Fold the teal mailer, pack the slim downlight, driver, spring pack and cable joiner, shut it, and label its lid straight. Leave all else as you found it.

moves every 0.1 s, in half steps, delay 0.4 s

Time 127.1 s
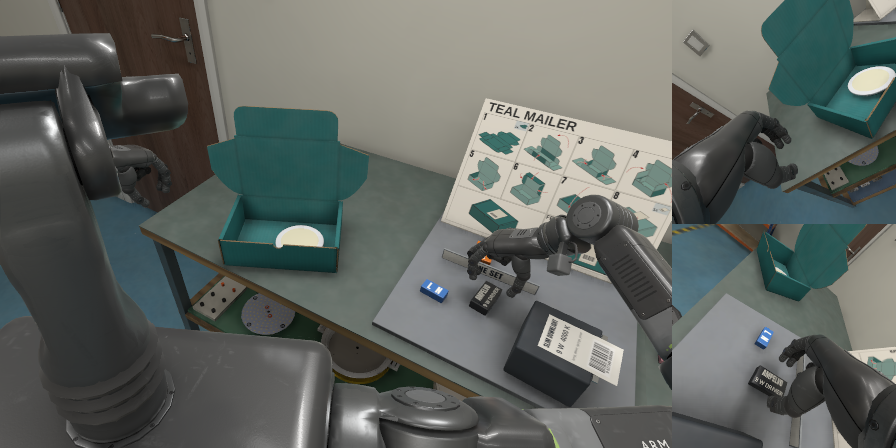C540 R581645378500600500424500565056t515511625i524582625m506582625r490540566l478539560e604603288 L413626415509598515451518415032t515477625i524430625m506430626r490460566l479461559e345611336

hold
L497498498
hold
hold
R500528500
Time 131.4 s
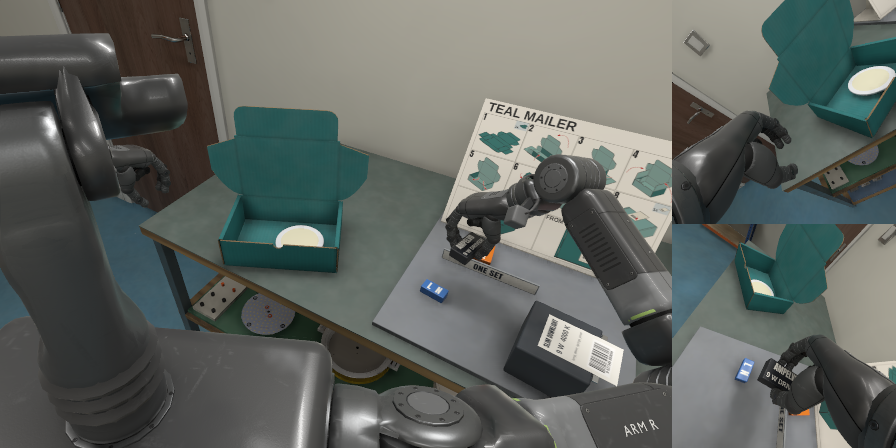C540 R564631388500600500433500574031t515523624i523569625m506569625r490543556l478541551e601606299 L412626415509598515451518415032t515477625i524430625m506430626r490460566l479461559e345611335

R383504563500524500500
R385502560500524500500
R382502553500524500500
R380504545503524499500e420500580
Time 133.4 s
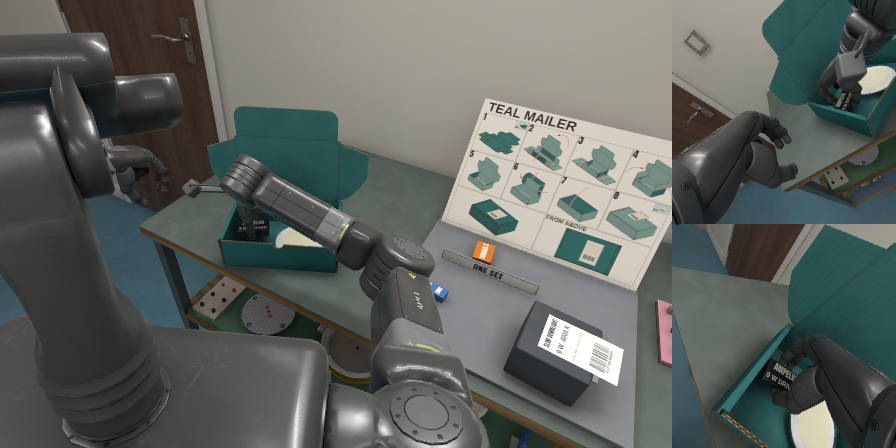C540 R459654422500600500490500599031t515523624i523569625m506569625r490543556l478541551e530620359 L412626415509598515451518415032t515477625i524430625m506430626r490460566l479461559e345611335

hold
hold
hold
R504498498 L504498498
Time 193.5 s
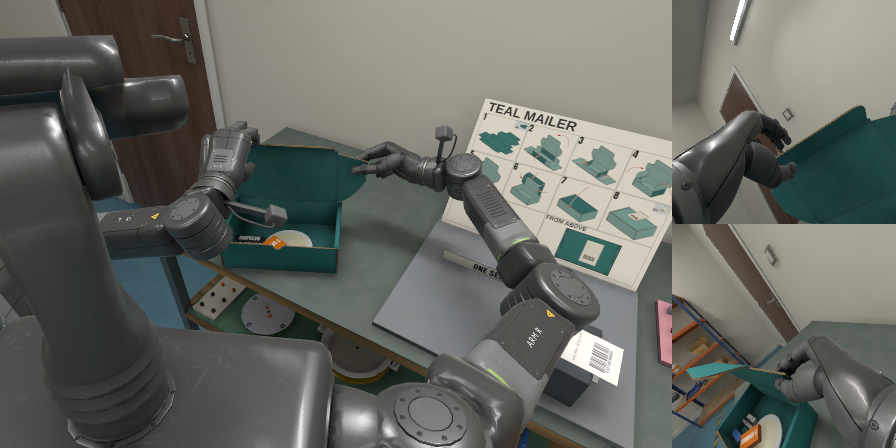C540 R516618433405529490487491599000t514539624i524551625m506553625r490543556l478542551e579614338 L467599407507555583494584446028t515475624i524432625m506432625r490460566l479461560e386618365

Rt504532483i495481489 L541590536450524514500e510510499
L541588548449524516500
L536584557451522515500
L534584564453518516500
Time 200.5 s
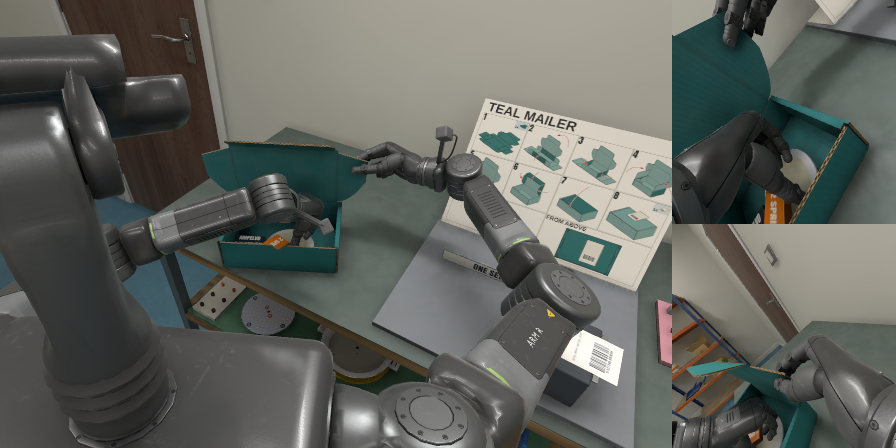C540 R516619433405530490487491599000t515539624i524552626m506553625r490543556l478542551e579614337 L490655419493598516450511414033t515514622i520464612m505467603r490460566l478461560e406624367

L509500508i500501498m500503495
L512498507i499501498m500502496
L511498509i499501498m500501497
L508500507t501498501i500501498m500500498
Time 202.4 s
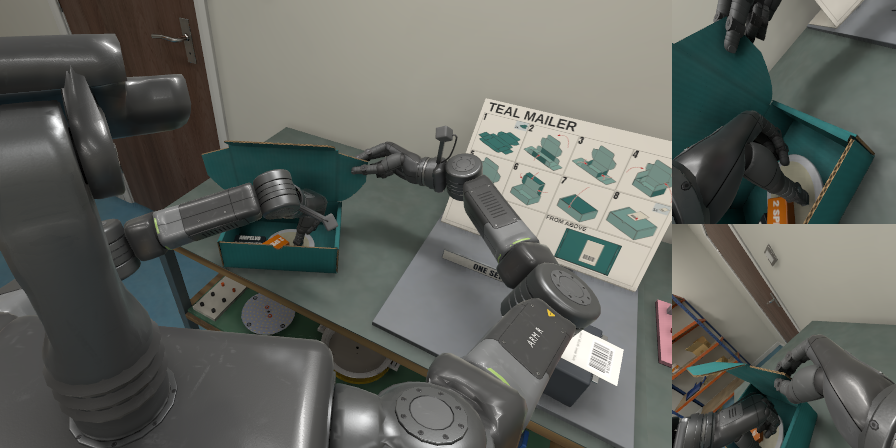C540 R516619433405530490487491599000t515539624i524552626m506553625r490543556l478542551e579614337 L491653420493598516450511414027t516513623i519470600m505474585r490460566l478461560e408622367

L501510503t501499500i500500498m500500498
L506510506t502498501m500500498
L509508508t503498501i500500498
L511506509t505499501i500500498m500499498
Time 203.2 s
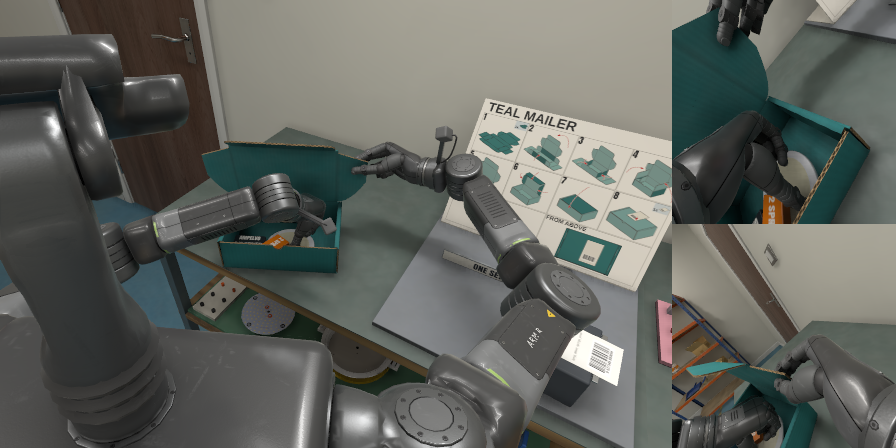C540 R516619433405530490487491599000t515539624i524552626m506553625r490543556l478542551e579614338 L491656420492599515450509414033t512519620i519470596m505472581r490460566l478461560e408623367

Li500500498m500499498
L503502502i500500498
Lm500499498
Li500500498
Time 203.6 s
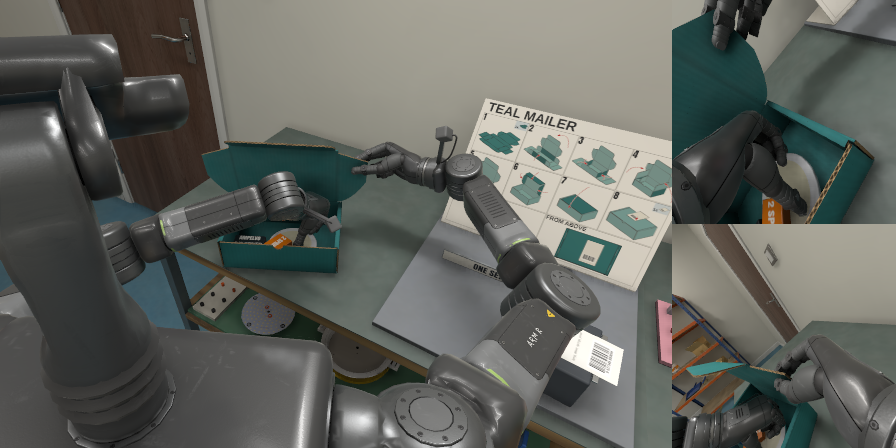C540 R516619433405530490487491599000t515539624i524552626m506553625r490543556l478542551e579614338 L493656422492599515450509414035t512521619i519471593m505471578r490460566l478461560e411623367

Li500500498m500499499
L498498499m500499498
L498488499i500500498
L493472496504502500500m500499498
L483458490508508502500t501497501i500500498
Rt502516494 L468452488512516507500i500500498m500499498
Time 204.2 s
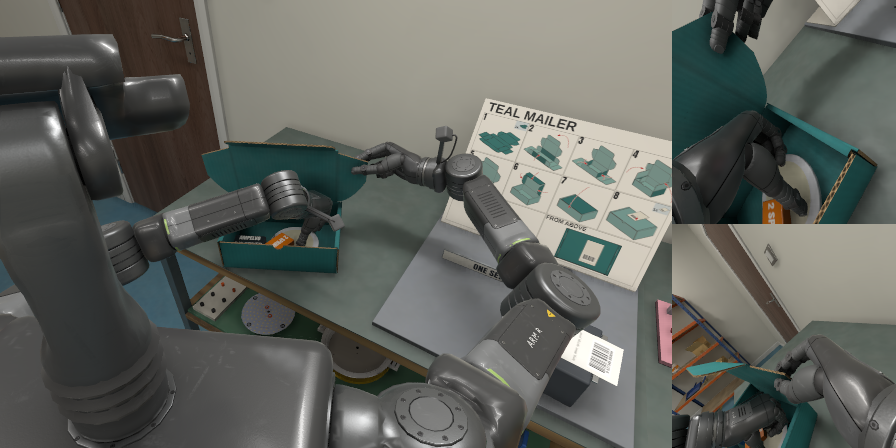C540 R516619433405530490487491599000t515539624i524552626m506553625r490543556l478542551e579614338 L495656423492599515450509414036t512521619i519471589m505469575r490460566l478461560e412622367

L452460490513526510500
L440474495512534514500i500500498m500499499e430478500
L433488499510538515500m500499499
L433502502509540517500i500500498m500499499
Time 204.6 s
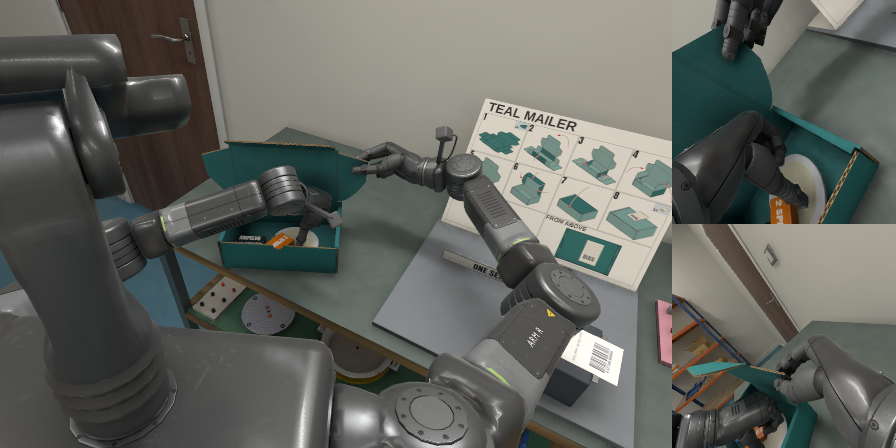C540 R516619433405530490487491599000t515539624i524552626m506553625r490543556l478542551e579614338 L493651422492598518448511415031t515515622i519470587m505468573r490460566l478461560e410621368

L435514503505540515500
L442520503503538514500i500499498m500499498
L451522504503530511500
L468516502500520507500m500499499
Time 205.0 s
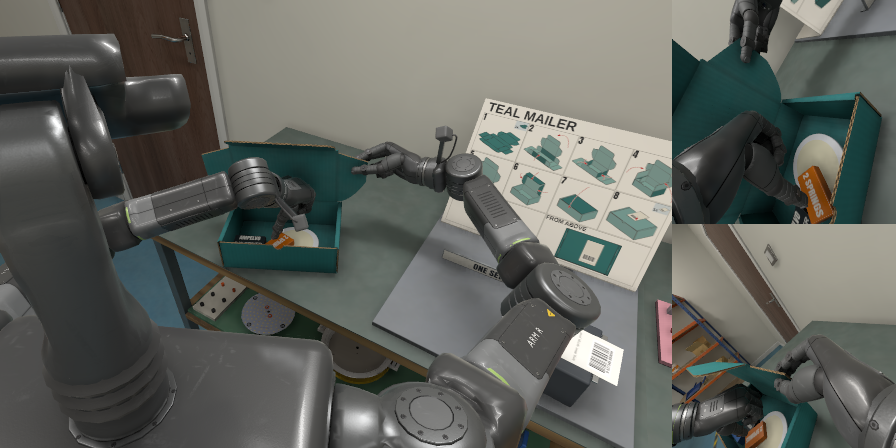C540 R516619433405530490487491599000t515539624i524552626m506553625r490543556l478542551e579614337 L482646422488595529430512430031t515515622i519470585m505467571r490460566l478461560e396617368

L484506500501510503500i500500498m500499499
Li500500498m500499499
L498498499500500500500m500499499
Li500499498m500499499
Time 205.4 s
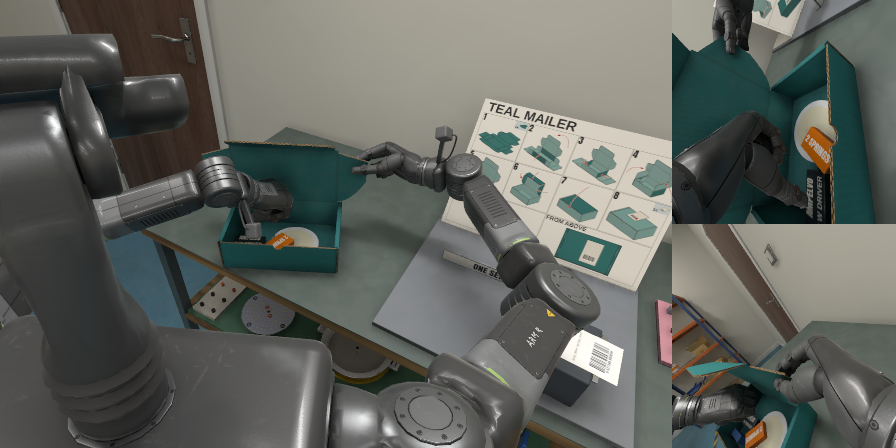C540 R516619433405530490487491599000t515539624i524552626m506553625r490543556l478542551e579614337 L471649423487593535414507450032t515515622i519470583m505466569r490460566l478461560e384616365

L501500498m500499499
L501512498503500502500m500499499
L501524498505502503500i500499498m500499499
L501524498505502503500m500499499
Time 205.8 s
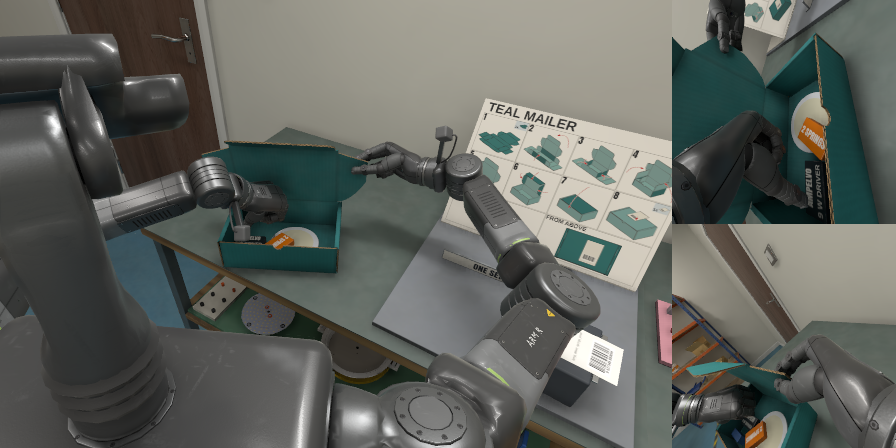C540 R516619433405530490487491599000t515539624i524552626m506553625r490543556l478542551e579614337 L469650423487593536411506454033t515515622i519469581m505465568r490460566l478461560e382616364

L498518499m500499499
L499514497i500499498m500499499
L498510499m500499499
L501508503m500499499
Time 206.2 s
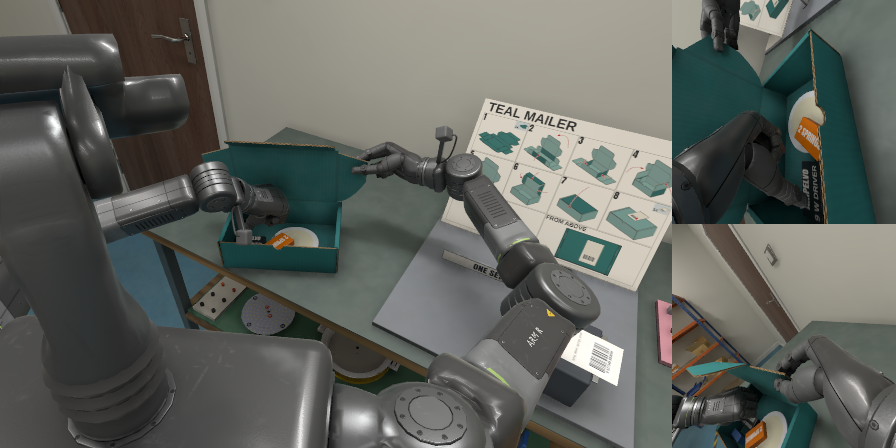C540 R516619433405530490487491599000t515539624i524552626m506553625r490543556l478542551e579614337 L469653423486592537411505455034t515515622i519468579m505463567r490460566l478461560e383618364

L505506508i500499498m500499499
L508506510m500499499
L511504509m500499499
L511504509i500499498m500499499
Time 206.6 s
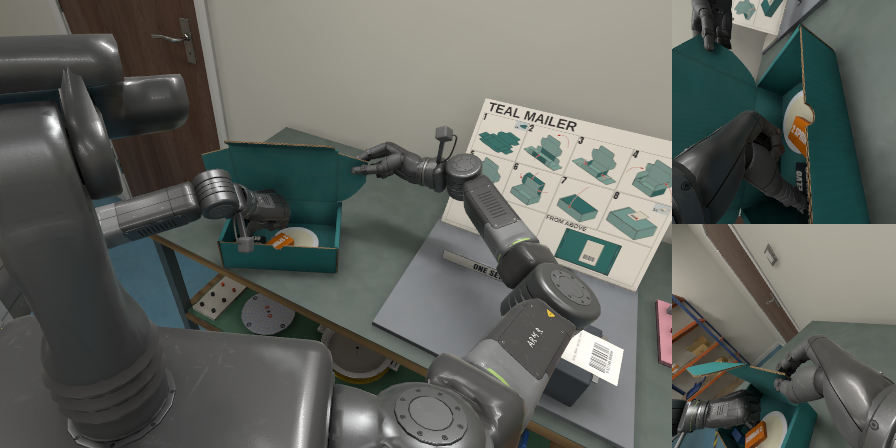C540 R516619433405530490487491599000t515539624i524552626m506553625r490543556l478542551e579614337 L470655423486591539411505455036t513516621i519467576m505462566r490460566l478461560e383619363

L511502509
L511502509
L512500507i500499498
L506492501
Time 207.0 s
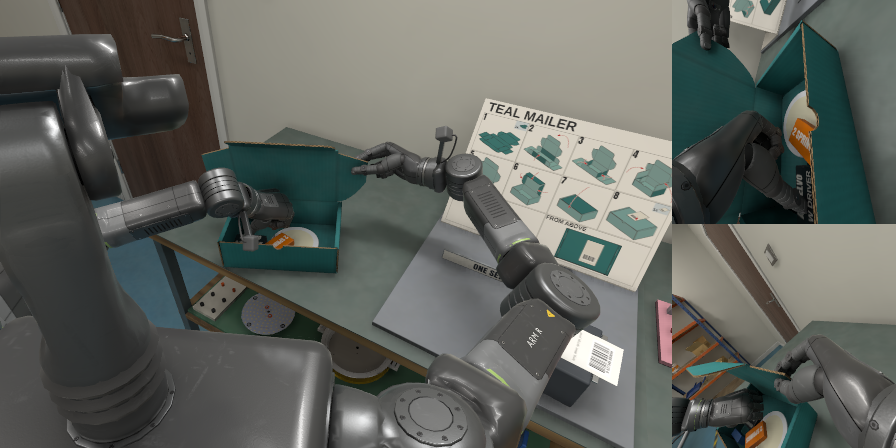C540 R516619433405530490487491599000t515539624i524552626m506553625r490543556l478542551e579614338 L471656425485591538411504455041t512519620i519466574m505461564r490460566l478461560e386619364

L500482496498500496500
L492472486489500491500i500499498
L487464478480500486500e479480499
L481464473471502483500
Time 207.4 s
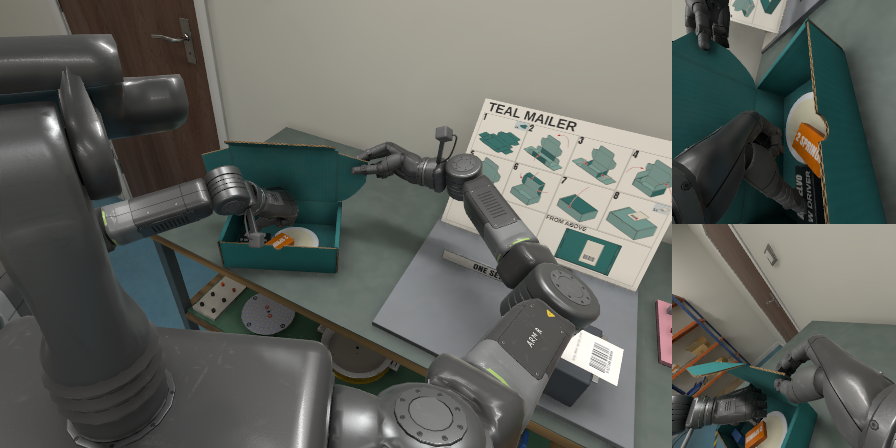C540 R516619433405530490487491599000t515539624i524552626m506553625r490543556l478542551e579614338 L474656427485591538411504455042t512519620i519465572m505460564r490460566l478461560e388619365

L479472469465502481500i501499499
L478488466461502479500
L479502464464502478500i500499499
L482508468469502482500i500499499
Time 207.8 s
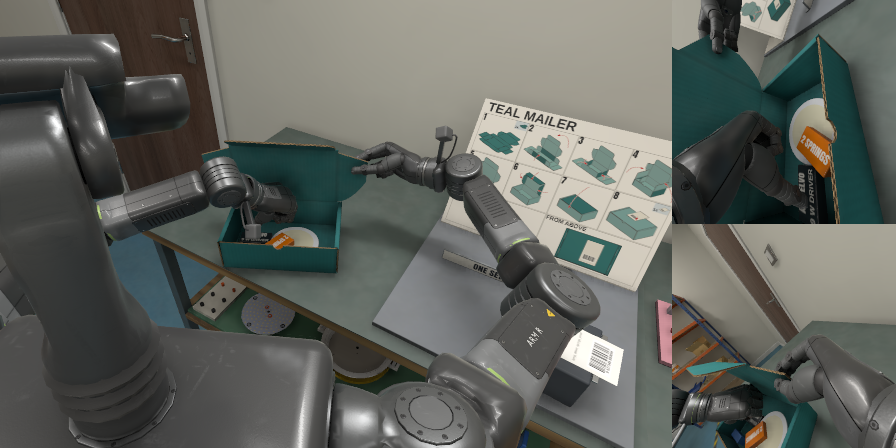C540 R516619433405530490487491599000t515539624i524552626m506553625r490543556l478542551e579614337 L473652424490594532411505455038t514515622i519464570m505460564r490460566l478461560e386617365

Rt502515494m500498499 L487506476476502486500i500499499
L492502486485502494500i500499499
Li500499499
L499498497498500499500i500499499
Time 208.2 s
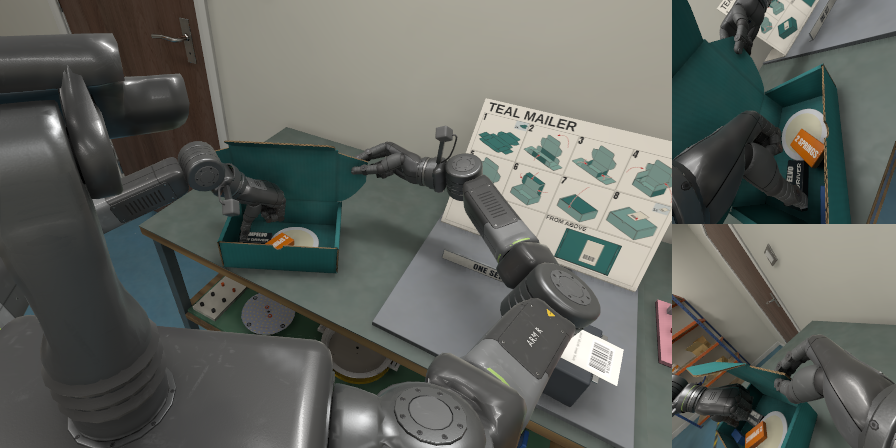C540 R516619433405530490487491599000t515539624i524552626m506553625r490543556l478542551e579614337 L470649417504600507411506454039t515515622i520463568m505460564r490460566l478461560e381617363

Li500499499
Li500499499
L501504498i500499499
L501512498i500499499
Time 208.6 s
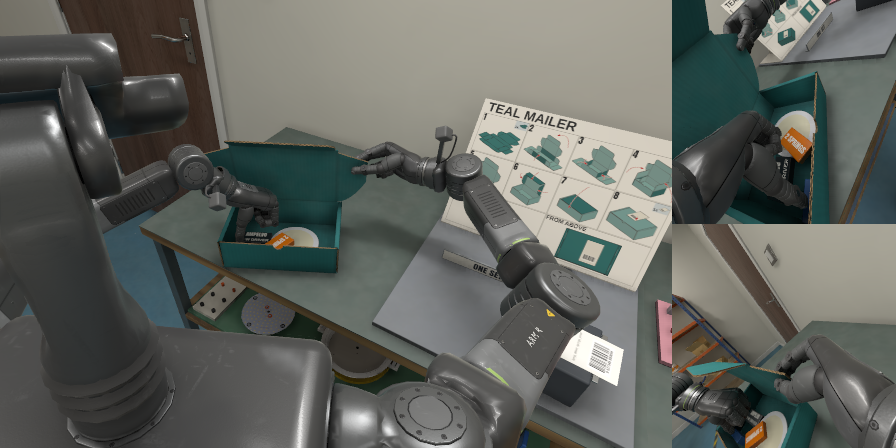C540 R516619433405530490487491599000t515539624i524552626m507553625r490543556l478542551e579614337 L468650413510599495411507455039t515515622i520462567m505460564r490460566l478461560e379619362

L501516498i500499499
L501516498
L501514498i500499499
L499510497
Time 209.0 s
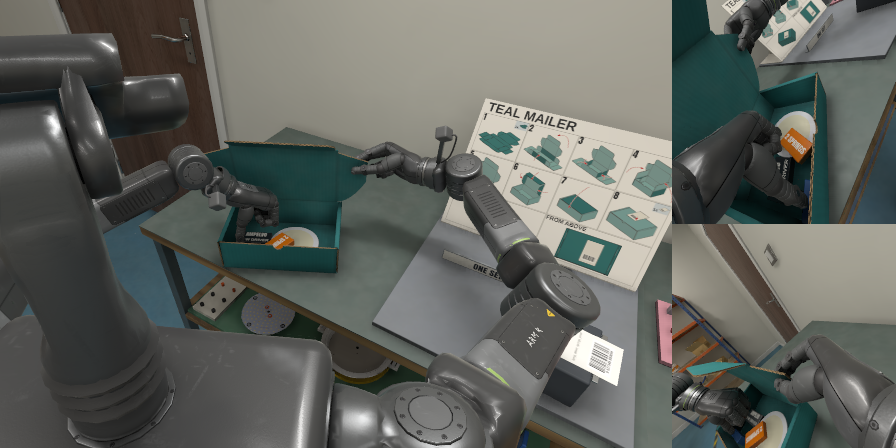C540 R516619433405530490487491599000t515539624i524552626m507553625r490543556l478542551e579614337 L468650413510599495411507454040t515515622i520460566m505460564r490460566l478461560e379619362

L501510498i500499499
L504508500
L509508501
L511506502
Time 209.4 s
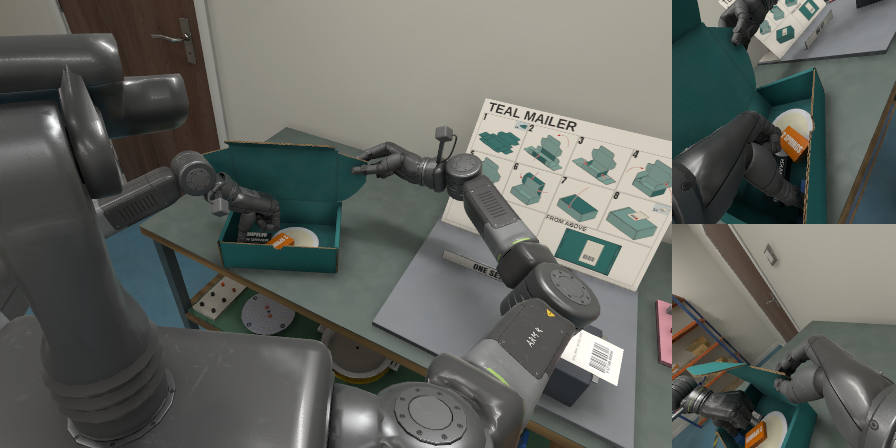C540 R516619433405530490487491599000t515539624i524552626m507553625r490543556l478542551e579614337 L469653413510599495411507455041t514516621i520459565m505460564r490460566l478461560e379620361

L512506500
L513504501
L513504501
L511504502
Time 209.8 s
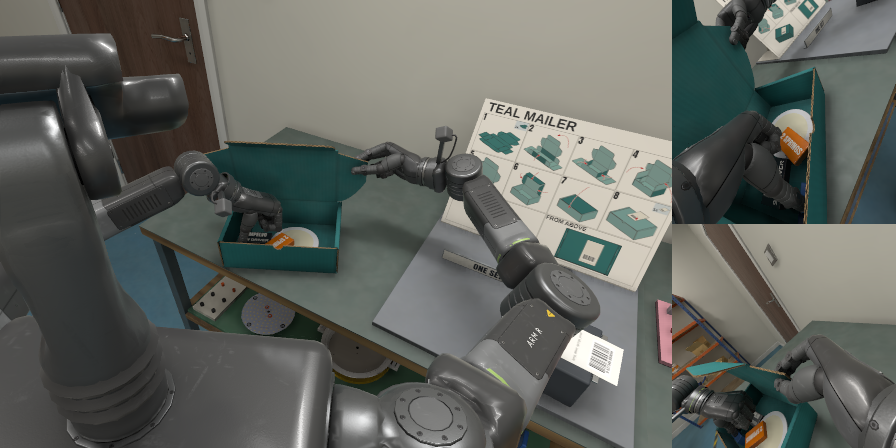C540 R516619433405530490487491599000t515539624i524552626m507553625r490543556l478542551e579614337 L470654413509599495411506455045t514519620i520458564m505460564r490460566l478461560e381620362

L509504501
hold
hold
hold
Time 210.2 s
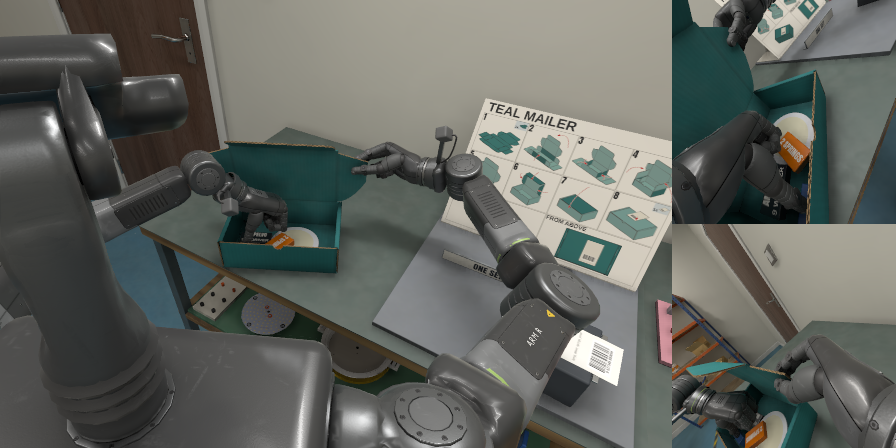C540 R516619433405530490487491599000t515539624i524552626m507553625r490543556l478542551e579614337 L473654414509599495411506455045t514519620i520458564m505460564r490460566l478461560e383620363

Rt502511497i498492497m500498500 L497492498t501486504i500505511m500503515
R499500497t501504499i499497499m500499500 L494478494t501480504i500500539m500488550
R501498498t500499500i500501500m500501500 L491454492t501478504i503473559m501470559
R499498497500500500500i500502500m500502500 L483434485500494496500t500485501i504467547
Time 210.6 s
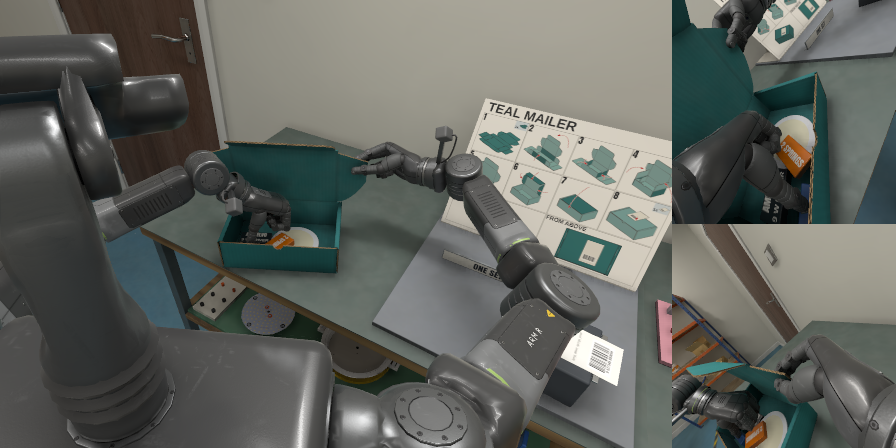C540 R516619433405530490487491599000t515539624i524552626m507553625r490543556l478542551e579614337 L474654414509599495411506455045t514519620i520458564m505460564r490460566l478461560e384620363

R499496497t499499500i500502500m500502500 L460424469494484490500t500491500e447474487
Rt500498500i500502500m500503500 L435426457489472484500t500494500i501491504
Rt500494500i500507500m500506500r500499501l500499501 L415430451484462476500t500495499
Rt500489500i500513499m500511500r500499502l500500503 L405434457481456473500t500493499
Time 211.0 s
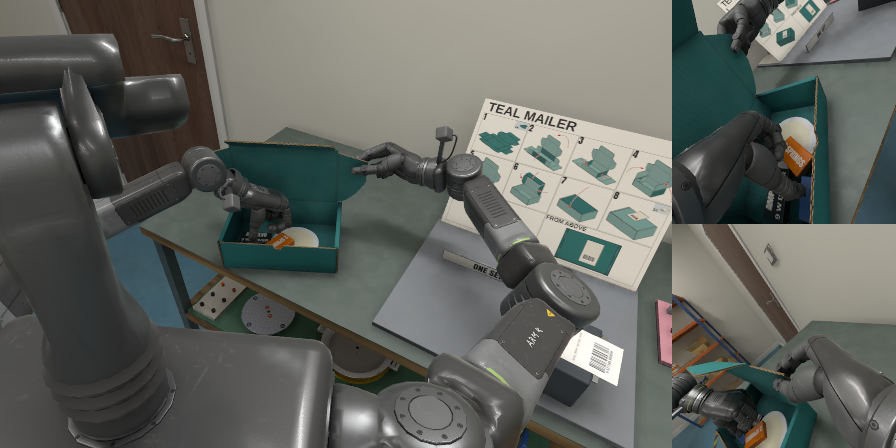C540 R516619433405530490487491599001t516537624i524553626m507554625r490543556l478542551e579614337 L473650413510599495411507454030t515501624i520459603m505453610r490460566l478461560e383619363

Rt500490500i499515499m500511500r500498506l501498505 L397440481479450469500t500488500
Ri499509499r500499504l500499503 L395442505477446468500t500489500
R499498497498508492500i499503500r500499507l501498505 L393444522476446467500t500494499i500502499m500502499r500500499l500500499
R500496496496514484500i500499500r500499505 L394442530476446467500t500498500i500499500m500500499r500499500l501500500e437478434
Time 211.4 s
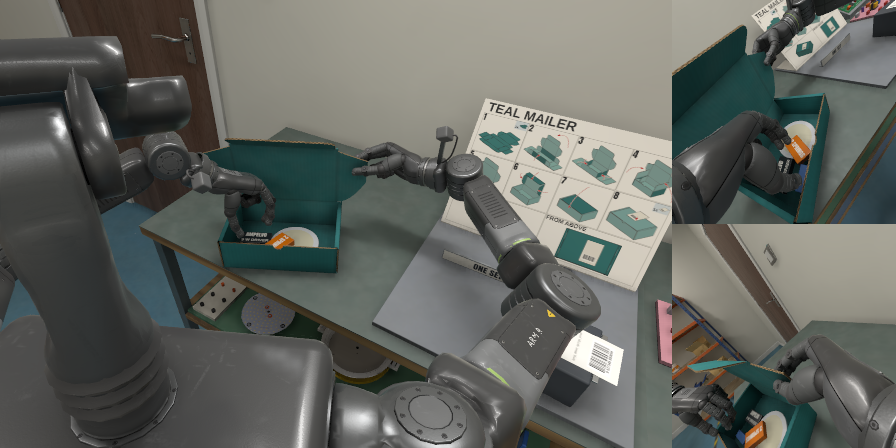C540 R517619433405530490487491599007t515535624i525557626m507558625r490543556l478542551e579614337 L463635406521597492422512439044t515491625i524432625m506432625r490460566l478461560e369615358

R501490494494518478500l501499503 L403442542477446468500t500498500i500499500m500500499e456474453
R502490492496520476500 L412444554479448469500t500493500i500502500m500502500r500500499l500500499
R501494494496520476500r500500501l500500501 L426448570481452470500t501487498i499506499m500506499r500500497l500500497
R500494496494518478500 L437450581483456474500t499500500i500499500m500499501r499500500l500501500
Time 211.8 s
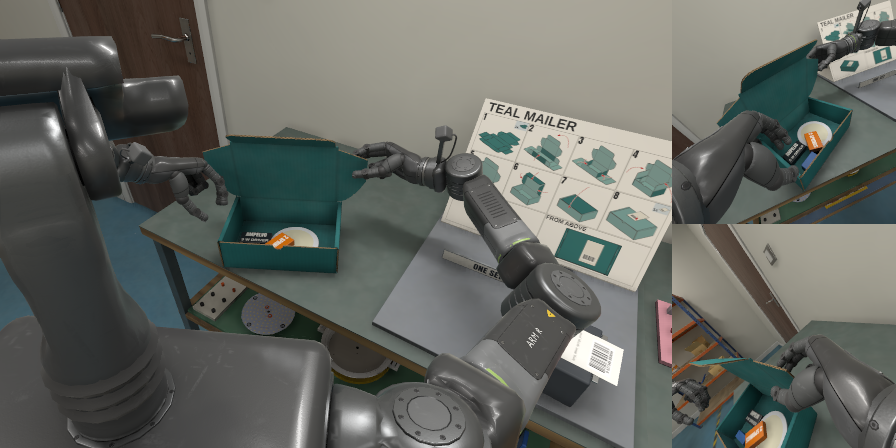C540 R516619433405531491488492599028t515526624i524570625m507568625r490541562l478540556e580613337 L443623405546588490452515413032t515479624i524432625m506432625r490460566l478461560e351613343

R500494496493518477500 L468460588486464477500t499502501r500500501l500500501
R501492494493520477500 L500476589491476480500t499504501r500500502
R501492494494520478500 L533502562496488488500i500499500l500500501
R501492494496518479500 L546522532
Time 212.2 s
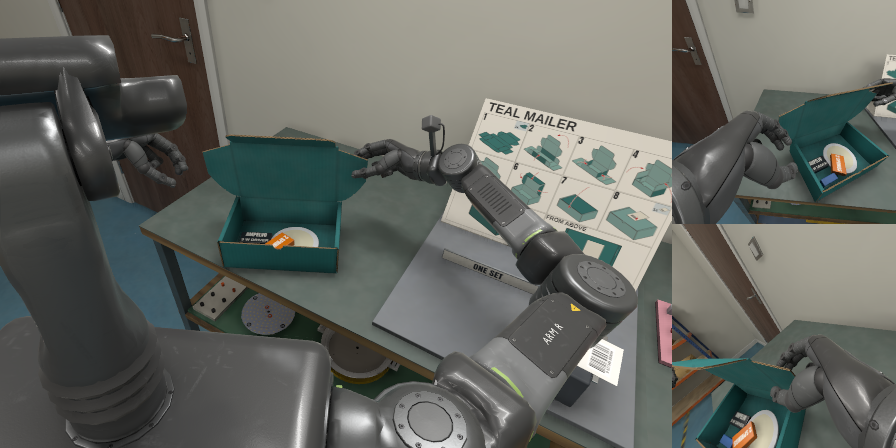C540 R517618433411546502501497600028t515525624i524569625m507568625r490540566l479539559e585604333 L425611417567574499490507401024t516473624i524435625m506435624r490460565l479461558e344609336

R500494496497510486500 L534518509
R500496496499504495500
hold
R499498497 L501500498
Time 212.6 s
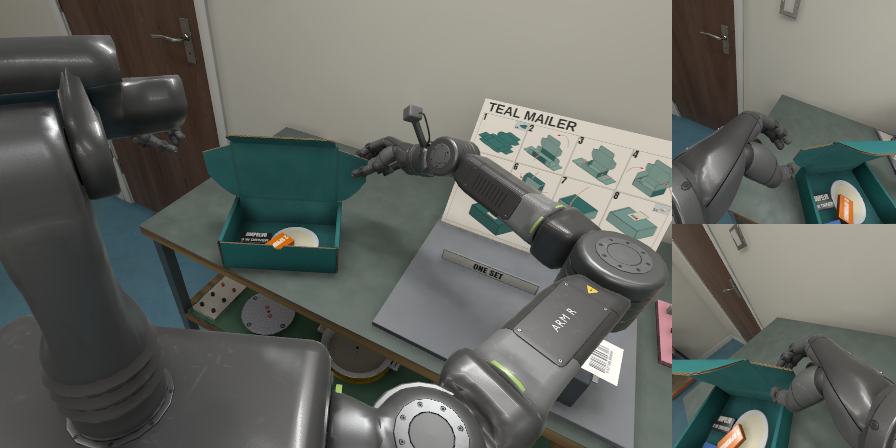C540 R517618432420559511514500599028t515525624i524569625m507568625r490540566l478539560e587592332 L423607434576564506508499400028t515475624i524431625m506432625r490460566l479461559e351609345

hold
hold
hold
hold
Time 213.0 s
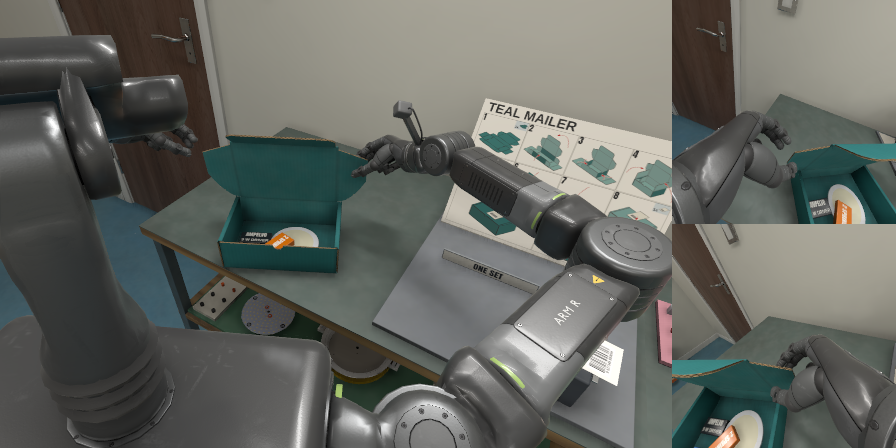C540 R517618432425564514519500598028t515525624i524569625m507568625r490540566l478539560e587588331 L428609435576564506509499400028t515474624i524432625m506432625r490460566l479461560e353611347

hold
R499498502t500505500i500496500m499495500 L515508502t500495500i500504500m500505500
R498500503 L531520507
R498500503501502498500t500505500i500496500m500495500 L540528507m500505500
R498500503t500504500i500496500m500495500 L542528509501500503500t500496500i500504500m500505500
R496498502t500504500i500496500m500495500 L539526509t500496500i500504500m500505500e520506517
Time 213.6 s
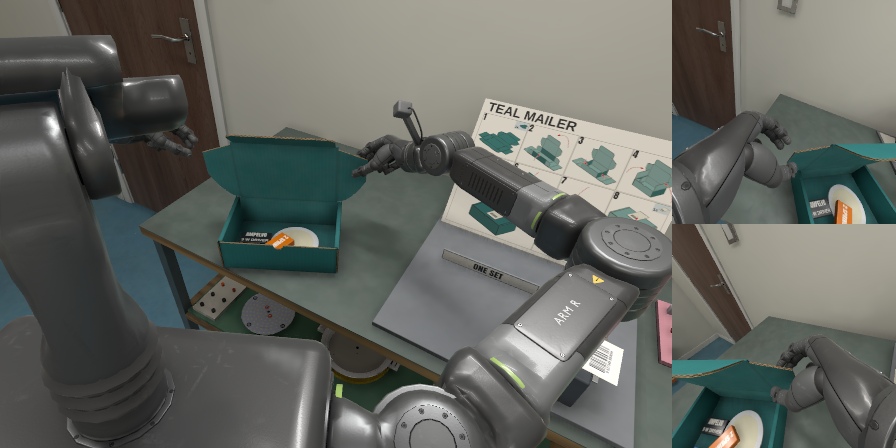C540 R517618432425564514519500598028t515525624i524568625m507568625r490540566l478539560e587588331 L428609435576564507509500400028t515474624i524432625m506432625r490460566l479461560e354611347

R496500502498500499500t500504500i500496500m500495500 L535524507t500496500i500504500m500505500
Rt500504500i500495500m500495500 L521516503t500496500i500504500m500506500
Rt499504500i500496500m500495500 Lt500496500i500504500m500505500
Rt499504500i500495500m500495500 Lt500496500i500504500m500506500
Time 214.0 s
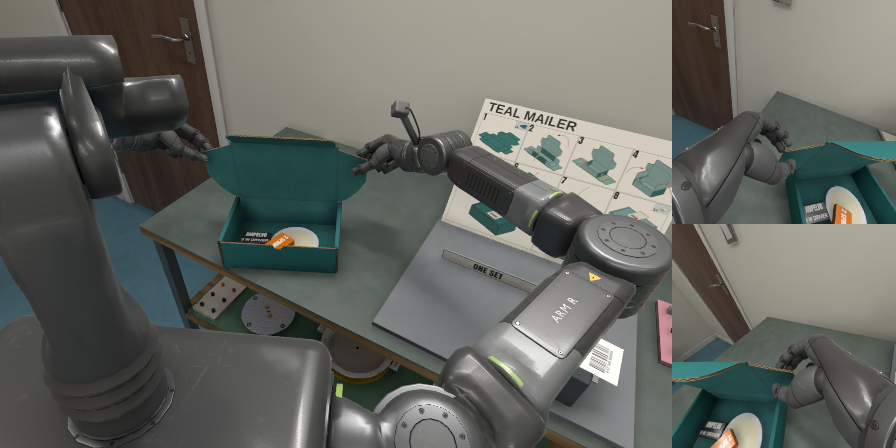C540 R517618433425565515520500598016t515531624i524563625m506562625r490540566l478539560e586588332 L436615437576565506509500400016t515469624i524437625m506438626r490460566l479461560e357613349

R499498497501502498500t500504500i500495500m500499500 L499498497t500496500i500504500m500505500
R498498492501510498500t500505500i500495500 L501498491500492500500t500501500i500504500m500501499
R496500484500520500500t500500499i500495500 L503500483500482500500t500501500i500505500m500500499
R493500477500524500500t500505498i499498499m500494498r500500499 L504500477500476500500i500505500
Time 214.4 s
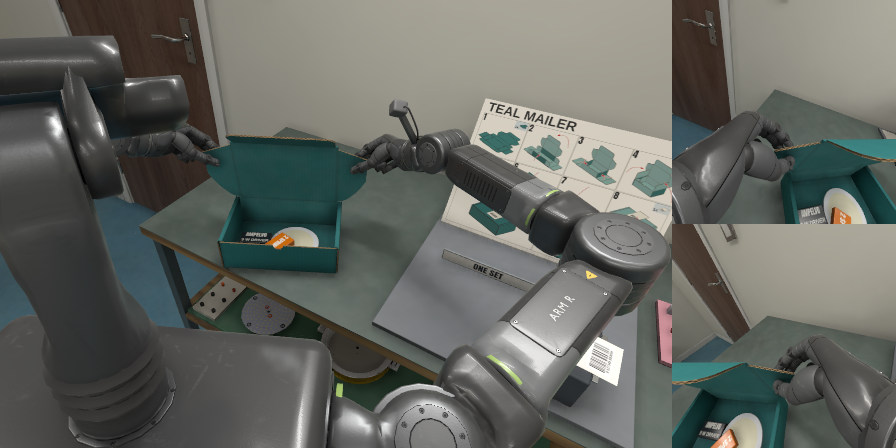C540 R517618434426565514519501598006t515536624i524558625m506556626r490540566l478539560e585587333 L439618439575565507509500400006t515464624i524442625m506445626r490460566l479461560e360614351

R491500476500526500500t501511496i498496498m499490496r500500497l501500497 L505500475500474500500t500494499i500501500m500504499
R492498479500526500500t502517494i498495497m499488495 L504500477500474500500t501488496i499502498m499507497r500500498l500500498
R491500480499526502500t503516494r500500497 L506500478500474500500t502483494i498504497m499510495r500500497l501500497
R486500480499526502500r500500497l501501497 L510500480500474500500t502483493i498505497m499512494
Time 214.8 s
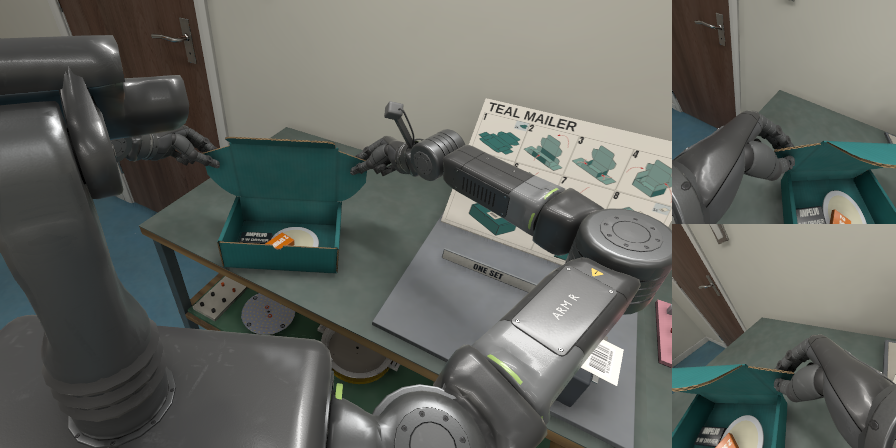C540 R516619432428566521528500596001t515538624i524553626m506557626r490540566l478539560e586585332 L440619437575565513517500401003t515465625i524447625m507446626r490460566l479461560e359614350

R484500481500526500500m499488494 L512498479500474500500t502485494m499512494r500500497l501499497
R482498483500526500500r500500497l501501498 L517498480500476500500t503486495r500500497
R480498483501524503500t504514495r500501497l500500498 L520500479500476500500l501500498
R475500483501524503500 L523500481498476499500m498513494r500500497l500500498
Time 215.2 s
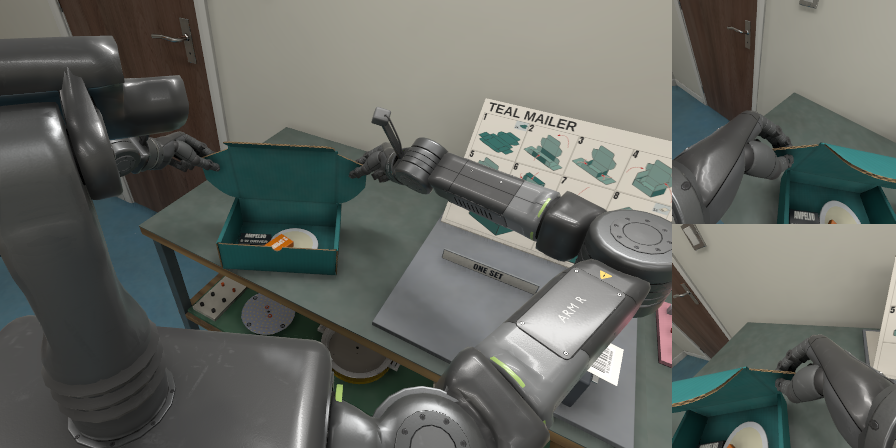C540 R515619429433566534545500589000t514540624i523551624m506556626r490540563l479539557e587584330 L440619433571566526535500406000t514461624i523449624m507445626r490460564l479461558e358616349

R472500485499524502500r500501497l500500498e475494530 L525500482498476499500e532504524
R470500487500524500500 L528500484498476499500r500499497l500500498e536502526
R472500488500524500500i498492497m500491496r500501498l500501498 L527502486501476498500
R472502488499524502500 L525502485501476498500i499508497m499508496l500499498
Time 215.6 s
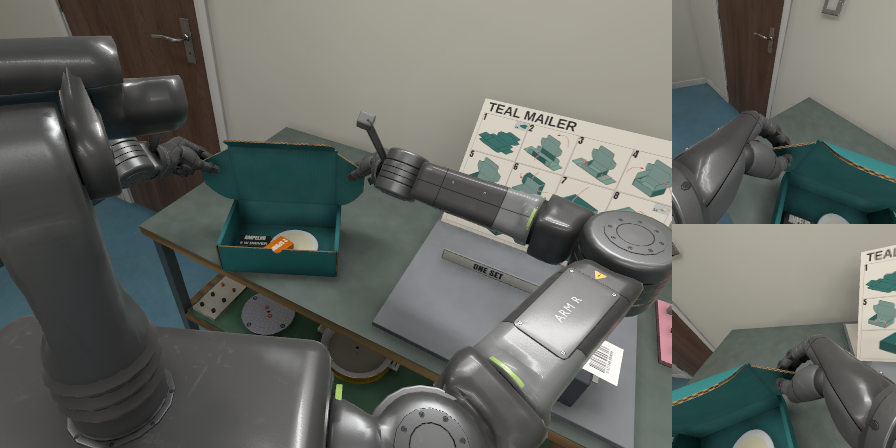C540 R514619426440565546561500579000t514541623i523553625m506555626r490541559l479540554e587585331 L441619431564566539552501414000t514460623i523448624m507445626r490460561l479460555e360617351

R473502486499524502500 L526504483500476500500r499499498
R473506484500524500500t500515494r499501499l500501500 L526506480500476500500
R470510480502524501500 L528512477501478498500t500485494i499507497r499499499l500499499
R471518474502520504500 L526518471502482497500
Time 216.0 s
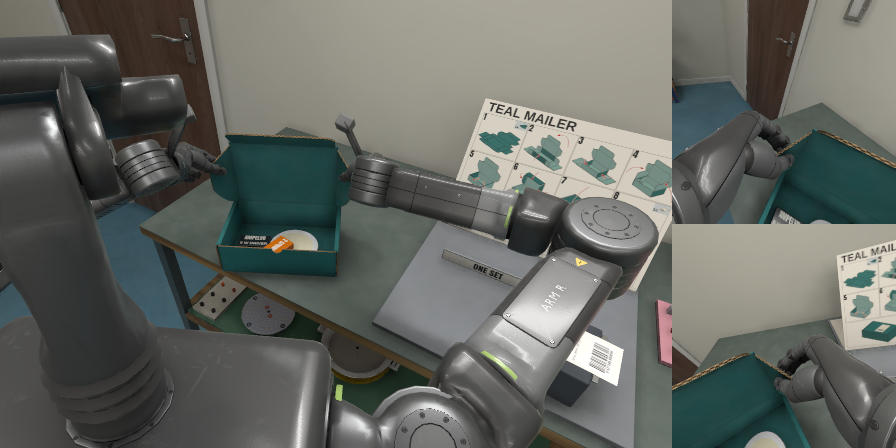C540 R511619425449565557574499567000t516540624i523555625m506553625r490542557l478540552e582584336 L444619429557565551566500425000t516461624i523446625m506448625r491459558l479460553e366618355

R473526467502514504500 L525526466502486497500
R477534465502506504500e489542514 L520534463502494497500t499486495r500499499
R482542464504500505500t499514494i499490496r500501500e500560504 L515542463503502495500e496526488
R486548466503496507500e508568495 L511548467503506495500e486526480
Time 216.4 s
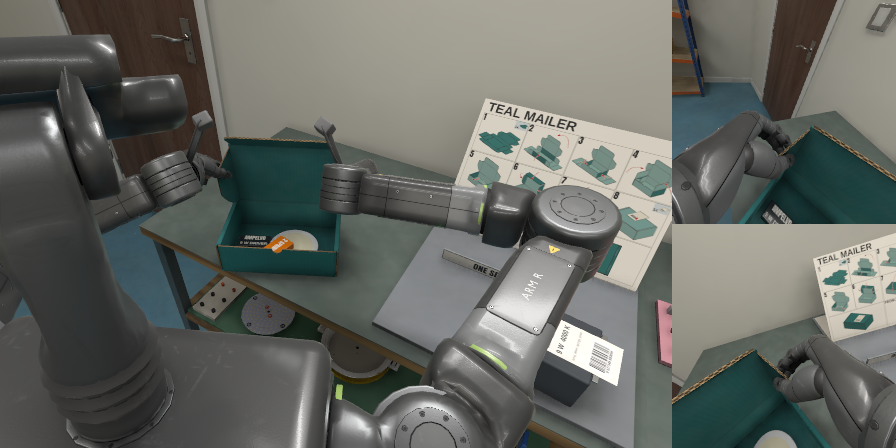C540 R508620422460563566585499552000t517540624i523556626m507553625r490542556l478542551e576584343 L447620425547563562579501439000t517461624i524445625m506448625r490458556l478459551e374620359

R487554471501494505500e507568492 L510554471502506497500t498487495m499511494r500499500e486528477
R487556476502494504500e505570491 L511558474502506497500e488532477
R486554480502494504500t498514495m498489494e504566489 L511554478500506496500e490530478
R488540486e502544492 L510540487e493520484
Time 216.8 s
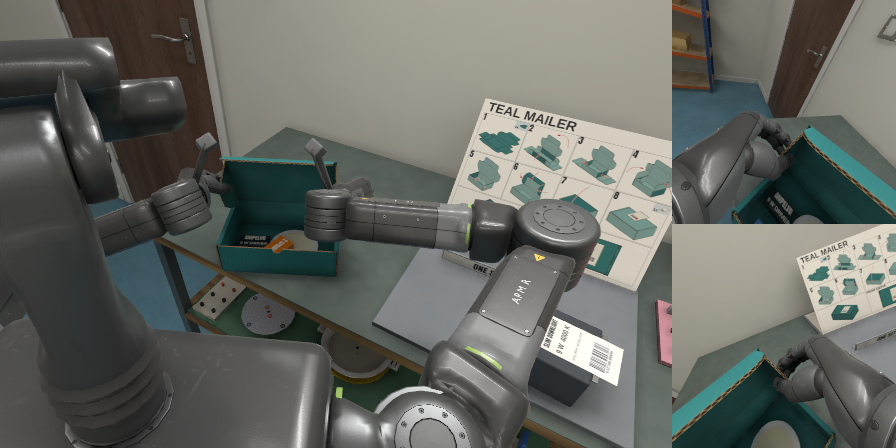C540 R506624415463558573589499546001t517540624i524557626m508555626r490543556l478542551e574591345 L448624418545558568583501444001t516460624i524443625m506446626r490458556l478459551e377625358

L509520496497506498500e497508493
hold
R490510501495494501500
hold
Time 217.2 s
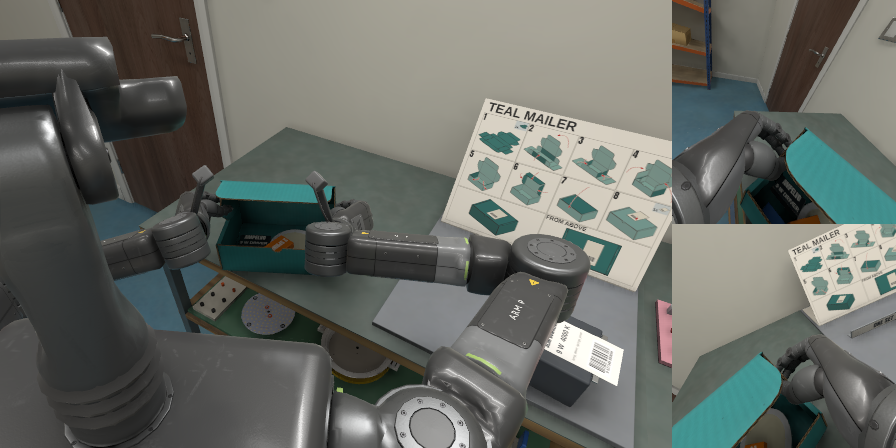C540 R505633410462554575589499546002t516539624i525558626m507555626r490543556l478542551e575604343 L448633413546554571583501445003t515461624i525442626m505445626r490457556l478459551e374630354

Lt500493498i498506498m500506497
Rt501515495 Lt500501500i500501500m500501500
Li500499500m500499500
Lt500501500i500499500m500498500
Lt500501500i500499500m500497500
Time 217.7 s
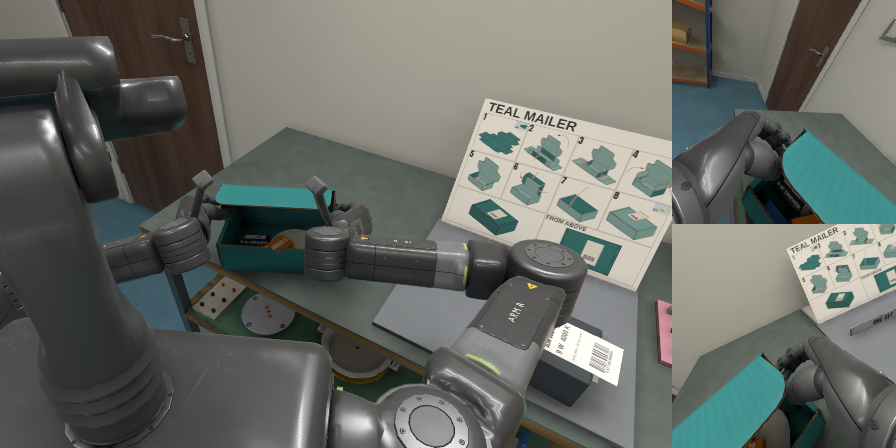C540 R505633410462553576589499546003t515539624i525558626m507555626r490543556l478542551e575606343 L448634413546553571583501445003t515461624i525442626m505445626r490457556l478459551e373631353

Lt500502500i500499500m500497500
Lt500507500i499496499m500492500r500502504l500500502
Lt500507500m501493500r500501503l500501503
Lt500504500m501495499r500502507l501502506
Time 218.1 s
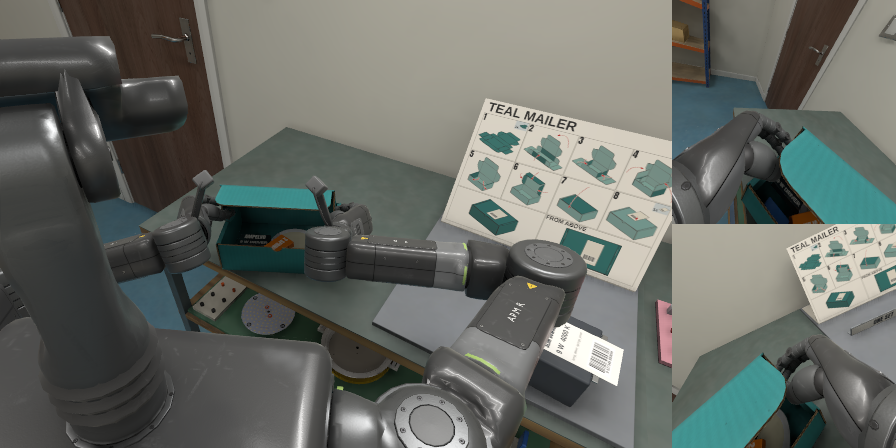C540 R505634410462553576589499546003t515538624i525558626m507555626r490543556l478542551e575606343 L449634413547554570583500443008t515464624i525438626m505443626r490457556l478459551e373631353

Li499500499r500500504
Lr500500504l500500503
Lr500500502l500500502
L496500488i499502500r500500502l500500502
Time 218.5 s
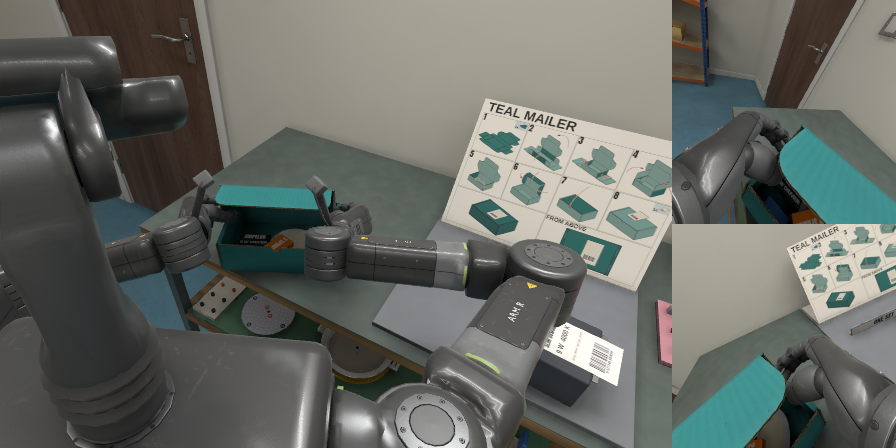C540 R505634410462553575589499546003t515538624i525558626m507555626r490543556l478542551e575606343 L449634413548554569582500443020t515470624i524434625m505436626r490458559l478459553e373631353

L492500467l501501502
L473492451i499503500r500501501
Rt502515495i496488496 L447482448499502502500i500503500r500501501e446484473
L438460460494514515500i501501500r500501501
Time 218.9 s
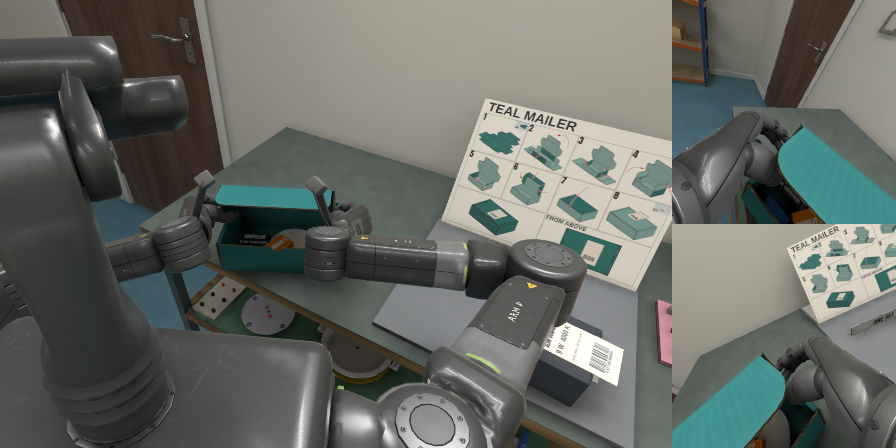C540 R505634410462553575589499546003t515538624i525558626m507555626r490543556l478542551e575606343 L449635413548555568582500442021t515470624i524433625m506435625r490459564l478460558e373631353

Ri496487495 L448436485484534535500
L468436499483536536500
L487462502489522522500
hold
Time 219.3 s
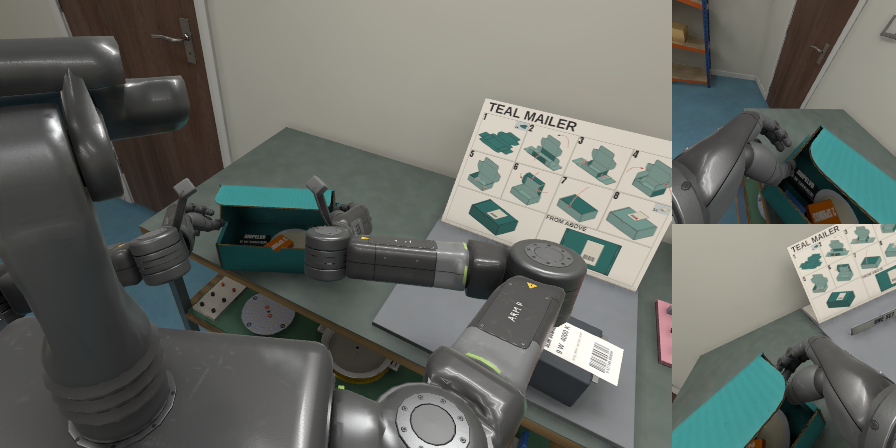C540 R505634410461553575589499546003t515538624i525557626m507555626r490543556l478542551e575606343 L442633404548556567581501441020t515470624i523436625m506435625r490460565l479461559e368631350

L501498498
hold
L498494499499502502500t500504500i500496500m501497500
L498464503490518520500t500510500i500490500m501491500
